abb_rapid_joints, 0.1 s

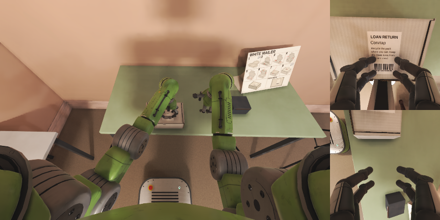R joints 5 -22 81 52 42 -118 36, 543 -229 180, 25 1 -97, 97 0 25, 53, tips 19 -34 147, 18 34 146, -18 34 147, -18 -34 147. L joints -26 6 65 20 37 -112 152, 530 -21 99, 0 -1 -100, 0 -100 1, 40, tips 19 28 146, 18 -28 147, -18 -28 147, -18 27 147. Torso joints 756. Base. Head 0 57. Camera 104 -2 809, 54 0 -84, 0 -100 0
T_ROB_R: MoveAbsJ [4.7,-22.1,80.8,52.1,41.5,-118.2,35.6], vmax, fine, tool0;
T_ROB_R: g_MoveTo 52.7;
T_ROB_R: Set_thumb [18.6,-34.4,146.7];
T_ROB_R: Set_index [18.4,34.3,146.5];
T_ROB_R: Set_middle [-18.4,34.3,146.8];
T_ROB_R: Set_ring [-18.4,-34.2,146.7];
T_ROB_L: MoveAbsJ [-25.8,6.5,65.3,20.3,36.9,-111.9,152.0], vmax, fine, tool0;
T_ROB_L: g_MoveTo 40.2;
T_ROB_L: Set_thumb [18.8,28.0,146.2];
T_ROB_L: Set_index [18.4,-28.2,146.8];
T_ROB_L: Set_middle [-18.4,-28.1,146.7];
T_ROB_L: Set_ring [-18.4,27.5,146.7];
Set_torso [756.4];
Set_base [0.0,0.0,0.0];
Set_head [0.0,57.2];

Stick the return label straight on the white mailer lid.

T_ROB_R: MoveAbsJ [4.4,-22.5,80.9,52.5,40.8,-117.9,35.7], vmax, fine, tool0;
T_ROB_R: g_MoveTo 53.1;
T_ROB_R: Set_thumb [18.6,-34.5,146.8];
T_ROB_R: Set_index [18.4,34.9,146.5];
T_ROB_R: Set_middle [-18.4,34.8,146.9];
T_ROB_R: Set_ring [-18.4,-34.0,146.7];
T_ROB_L: MoveAbsJ [-26.0,5.4,64.6,20.8,36.3,-110.6,151.6], vmax, fine, tool0;
T_ROB_L: g_MoveTo 40.3;
T_ROB_L: Set_thumb [18.8,28.1,146.2];
T_ROB_L: Set_index [18.4,-28.1,146.9];
T_ROB_L: Set_middle [-18.4,-28.3,146.7];
T_ROB_L: Set_ring [-18.4,27.6,146.6];
Set_torso [755.6];
Set_base [-0.2,0.0,0.0];
